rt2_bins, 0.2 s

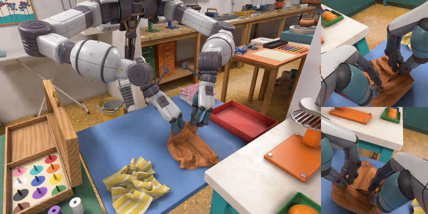R 789 -234 105, -9 31 -95, 99 -7 -12, 0, tips 24 54 150, 33 71 154, 6 68 153. L 803 -146 104, -23 -22 -95, -91 40 12, 0, tips 24 -54 150, 34 -69 154, 6 -65 152. Base. Camera 1302 -621 585, -73 46 -51, 55 83 -5

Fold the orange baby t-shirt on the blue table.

0 137 125 127 130 133 130 255 128 128 128 128 128 128 128 128 128 139 126 127 129 133 126 255 128 128 128 128 128 128 128 128 128 128 128 128
